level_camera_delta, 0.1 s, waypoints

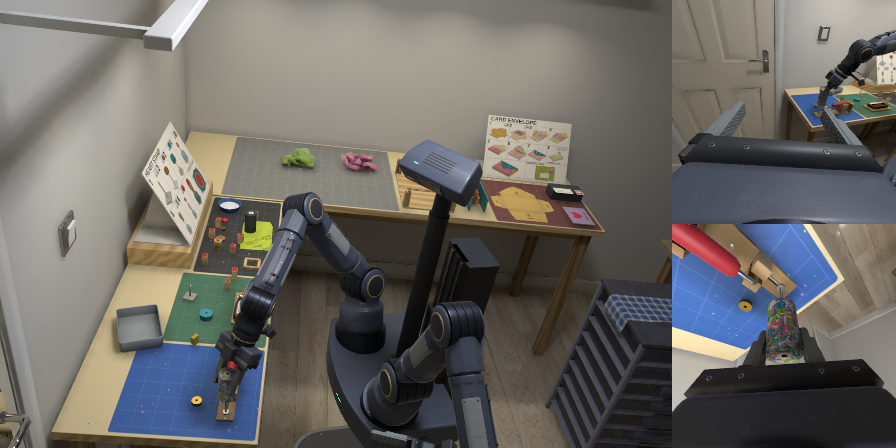R -136 1164 1067, -28 89 -34, 76 -1 -65, 44. L 198 1028 780, -97 7 25, 25 4 97, 110. Base. Camera 1285, 6 53 85, 99 -12 0

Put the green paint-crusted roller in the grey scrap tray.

R500460500502500499490 L500500500500500500500
